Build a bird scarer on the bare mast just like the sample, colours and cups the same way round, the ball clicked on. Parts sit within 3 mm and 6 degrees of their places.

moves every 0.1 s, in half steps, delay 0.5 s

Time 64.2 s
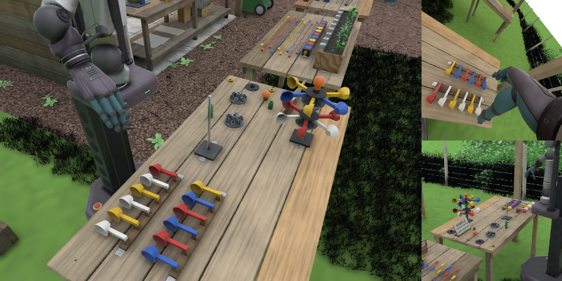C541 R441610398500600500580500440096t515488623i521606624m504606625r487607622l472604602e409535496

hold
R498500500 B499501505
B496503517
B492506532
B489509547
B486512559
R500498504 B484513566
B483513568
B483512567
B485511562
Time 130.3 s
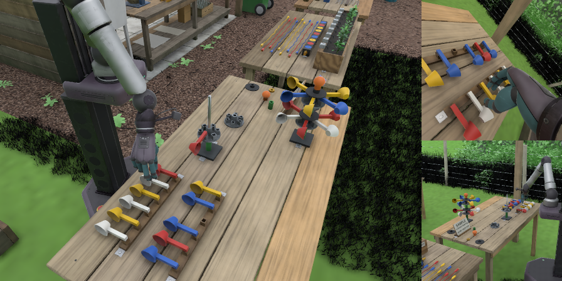C541 R459678410507600500495500400026t515526624i524567625m507568626r490540566l479539560e411555462

hold
hold
hold
hold
R500508500
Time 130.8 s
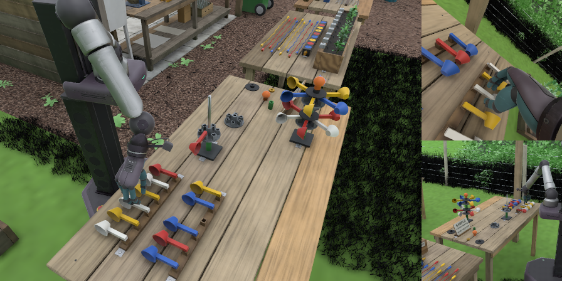C541 R449688391507600498459500409026t515526624i524567625m507568626r490540566l479539560e413565451

R502518500
R504528498
R502534500t500505500i500497501m500494500
R502530500
R500522502i500495500m500494500
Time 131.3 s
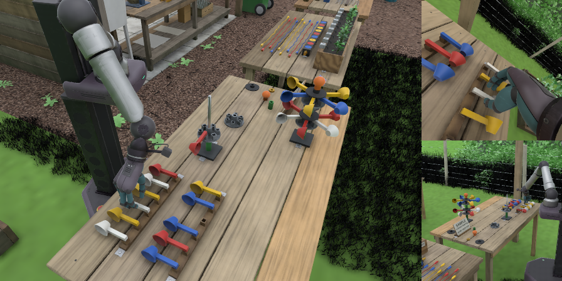C541 R448689389506600497454500411026t515526624i524567625m507568626r490540566l479539560e414567450

R500512502t500504500i500493500m500494500
R500504502t500504500i500494500m500494500
Rt500504500i500494500
Rt500504500m499499499
Rt500506498i499496499m499496498l500500499
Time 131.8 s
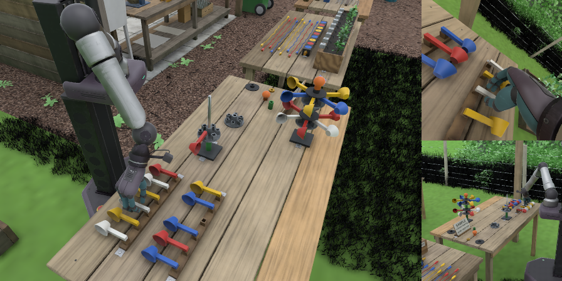C541 R448695389506600497454500411018t515530624i524564626m507563626r490540566l479539560e415571447

R500496502t501514495i498493497m499492496r500500497l500500497
R498486502t502519493i497490496m499489495l501500497
R496474502t502519493r500500497
R496460504t502519493i498490496r500500497l501501498
R496454504l501501498
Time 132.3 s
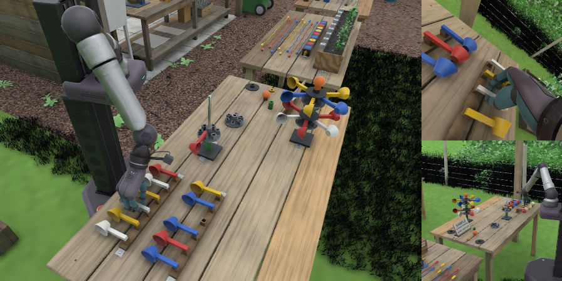C541 R448696389506600497454500411009t515533625i525558626m506558626r490540566l479539560e416572447

R496460504500496500500r500500497l500500498
R498468504500492500500r500500497l500500498
R498474506500486500500e479480513
R500472506500478500500r500501498l500501498
R501468512500468500500
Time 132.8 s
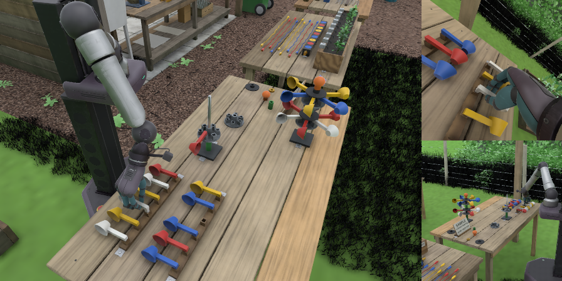C541 R448692389506600497454500411007t515535624i523557625m505556625r490540561l479540556e415570448

R505462516500460500500
R507462520498454500500t501519493r499501498l500501498
R509464522498450500500
R513466527500450500500
R515468527500450500500r500502499
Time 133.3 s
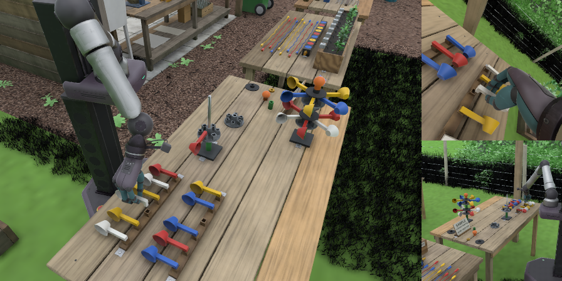C541 R448686389507600497462500407007t515535624i523557625m505556625r490541558l479540553e412565452

R519470529500450500500
R519472529500448500500e477478525
R523472531500448500500e479480523
R523474531498448500500e485480523
R526476533498450500500e497482524
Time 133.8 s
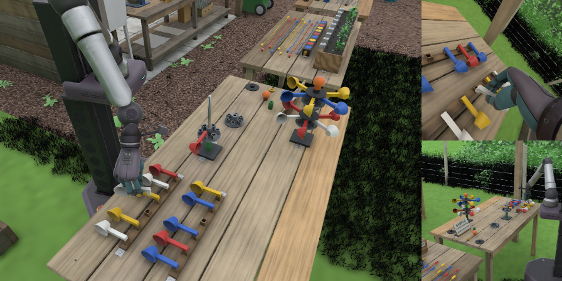C541 R450679393507600499491499400007t515535624i523557625m505556625r490542556l478542551e407558458

R529476531498450500500e511480527
R530476533500450500500e529478531
R532476536500448500500e540478534
R536476538500448500500e539482532
R538476538498450500500e531486526
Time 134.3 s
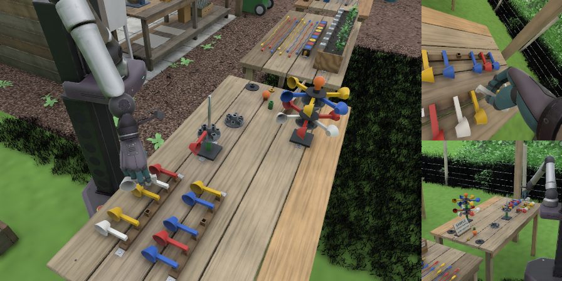C541 R455673399506600501531499405007t515535624i523557625m505556625r490543555l478542551e403553463

R540478540500450500500e523490519
R544478540500450500500e517494513
R546480542500448500500e514496509
R548480544500450500500e514498507
R552480549500450500500e514498505
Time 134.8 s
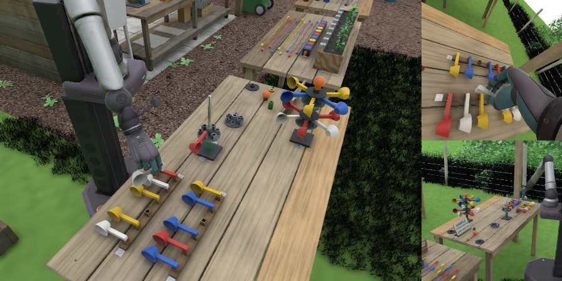C541 R462668406505600503563499422007t515535624i523556625m505556625r490543555l478542551e408549469

R556480549498450498500e514500503
R560482553498448498500
R561484555500448498500
R567484559500450500500
R569484561500450500500
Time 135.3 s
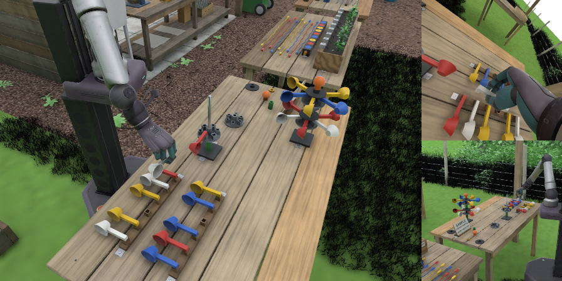C541 R471664415504600504586499449007t515535624i523556625m505556625r490543555l478542551e412547472

R575486568500450500500
R577488570500450498500
R581492574500450498500
R582498576500448498500
R582506580500448498500
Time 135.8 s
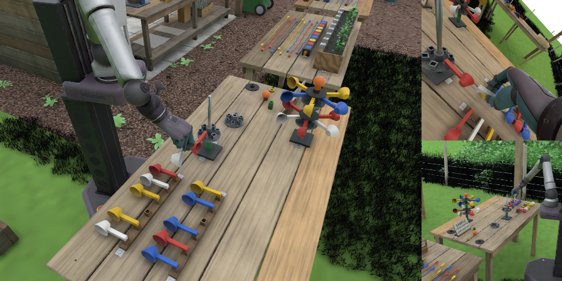C541 R484661425503600504599498484007t515535624i523556625m505556625r490543555l478542551e415548473

R578512578498450498500
R569524571500452498500
R555534559500454498500
R536538542500462500500
R519534525500470500500
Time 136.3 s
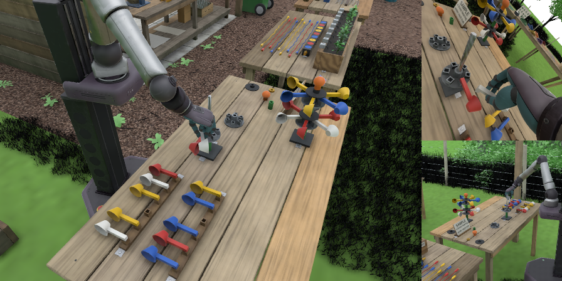C541 R501659440501600505598498520007t515535624i523556625m505556625r490543555l478542551e422550471

R507522512
R500512504500492498500
hold
Rt500519493m500491496
hold
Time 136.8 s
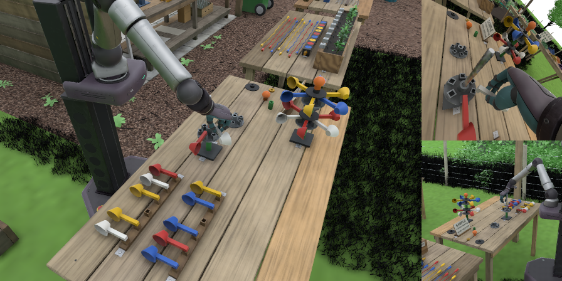C541 R513665452500600505586497550007t515535624i523556625m505556625r490543555l478542551e432557467

hold
R498502504498498500500
R498506504
R500516504498496500500
R500522502
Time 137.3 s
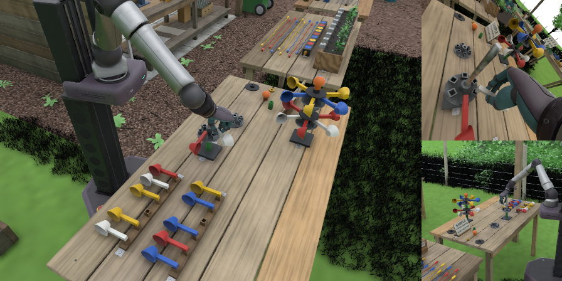C541 R514668453501600505584497555007t514535624i523556625m506557625r490543555l478542551e434559464

R500528502
R498528502
R496524502500502500500
R496516500
hold
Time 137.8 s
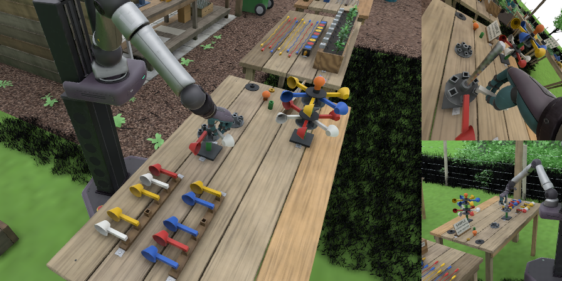C541 R514670453500600504583497556007t514535624i523556625m506557626r490543555l478542551e434560464

hold
hold
hold
R498502502t501510497i499495498m500495498
R498504502t499500500i500499500m500499500
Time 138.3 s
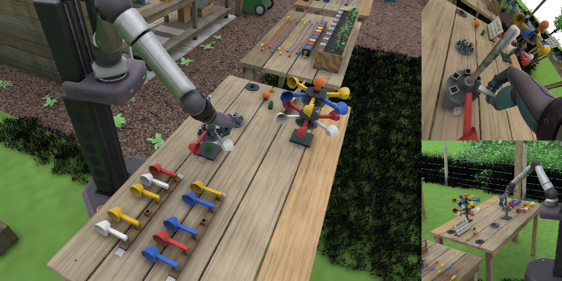C541 R514675453500600504583497556007t514535624i523556625m506557626r490543555l478542551e436563462

Rt500498500i500502500m500502500
R498498502t500496500i500504500m500504500
R498478500t501492500i500510500m500511500r500499502l500499501
R498458498t501492500i500510500m500510500r500496504l501498505
R488446493t501496500i500506500m500506500r500499505l500499504
R473446489r500499503l501498504
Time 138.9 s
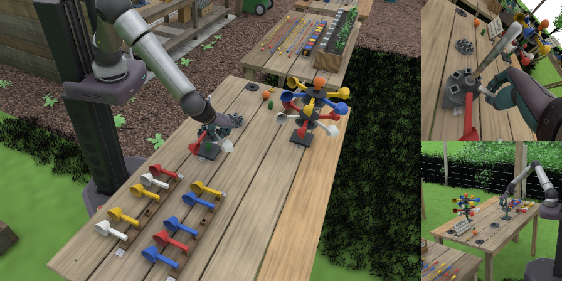C541 R513675453500600504583497556009t514533624i523557626m506557626r490543555l478542551e436563461

R441454475498496500500r500501505l500499504
R412462462496494498500l501499504
R386474450494488498500l500501503
R372488446492482496500r500500502l500500502e436478501
R369510444490474494500l500500501
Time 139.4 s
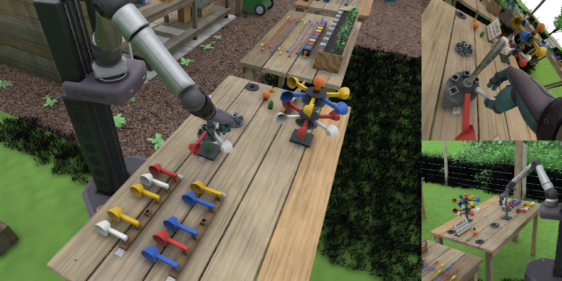C541 R513669453500600504583497556027t515525624i523567625m506568626r490541560l478540555e434561463

R369532444488468491500r500499501
R377558444486462489500r500499501
R386578448485458487500
R402594453485458487500
R418600458487460485500
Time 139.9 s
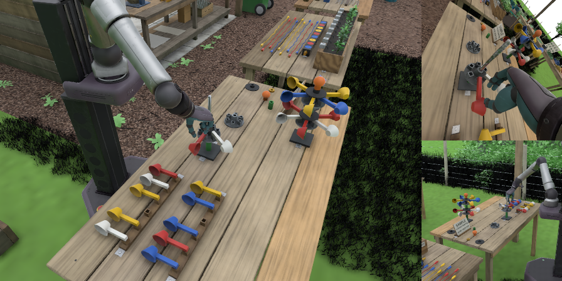C541 R496663445502600501580498560027t515526624i523567625m506568626r490541564l478539559e423554465

R440592467489466487500
R461574478490472490500
R481544489494482494500
R490522496
hold
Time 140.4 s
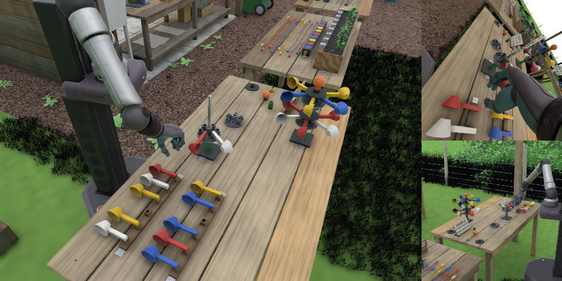C541 R470677432512599492559499581027t515526624i523567625m506568626r490540566l478539560e412559457

hold
hold
hold
R502508502
R504518500498500502500
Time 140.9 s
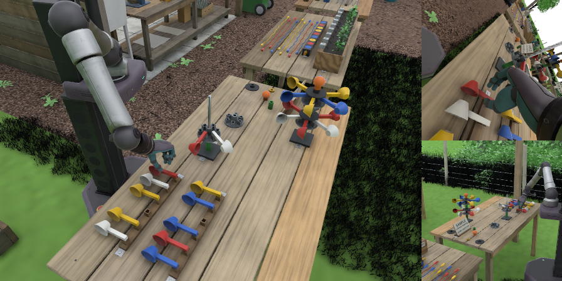C541 R464689428519598490546500589027t515526624i523567625m506568626r490540566l478539560e408569447

R506530500
R506534498t500505500i500495500m500494499
R504530498
R504524498i500495500m500494500
Rt500504500i500495500m500496500
R500506502i500495500m500496500
Rt500504500i500495500m500495500
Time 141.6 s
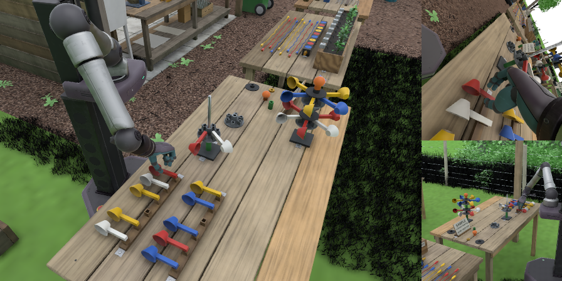C541 R464692428518598490546501589027t515526624i523567625m506568626r490540566l478539560e409571446

Rt500504500i500496500
Rt500501500i500499500m501500500
R498496502t501507498i499496498m500497498r500500499l501500499
R498486502t502515495i499493497m500494496r500500497l501500497
R498474502t502520492i498490496m499491495
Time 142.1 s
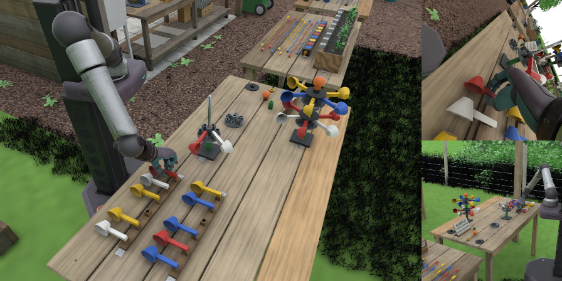C541 R465697427518598490546501589012t515532624i523560626m506560625r490540566l478539560e410574444

R498460504500502500500t502518493r500500497l501500497
R496450504t502518493i498490496m499491496r500500497l501500497
R498444504500508500500e497460530
R502440504500514500500r500500497l500500498
R514428503500526500500r500500497l500500498
